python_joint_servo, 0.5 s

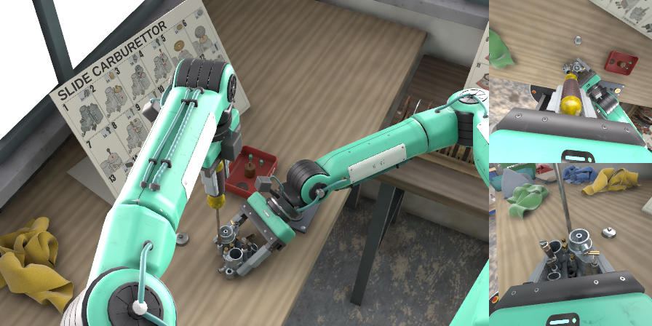R joints 66 52 -83 114 -89 25 -22, 561 -60 20, 28 84 -47, 95 -32 0, 75. L joints 121 9 -103 79 124 -89 79, 573 -45 259, -5 -1 -100, 22 -97 0, 31. Torso joints 505. Base. Camera 139 433 1053, 40 -51 -76, -79 -61 -1
right.servo_j([1.143, 0.899, -1.444, 1.992, -1.560, 0.432, -0.385])
right.gripper.move(0.075)
left.servo_j([2.110, 0.152, -1.797, 1.378, 2.166, -1.560, 1.386])
left.gripper.move(0.031)
torso.move(0.505)
base.move(0.000, 0.000, 0.000)

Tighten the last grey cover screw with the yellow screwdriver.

right.servo_j([1.143, 0.900, -1.444, 1.992, -1.561, 0.431, -0.386])
right.gripper.move(0.065)
left.servo_j([2.108, 0.156, -1.798, 1.385, 2.163, -1.558, 1.387])
left.gripper.move(0.000)
